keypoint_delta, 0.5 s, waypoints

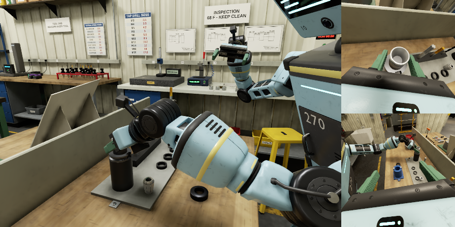R 236 26 855, -40 33 -85, -91 -14 38, 110. L -150 253 531, -61 57 55, 67 -1 75, 57. Camera 393, 0 29 96, 100 0 0

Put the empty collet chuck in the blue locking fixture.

R500500500 L500501500462499458537499542
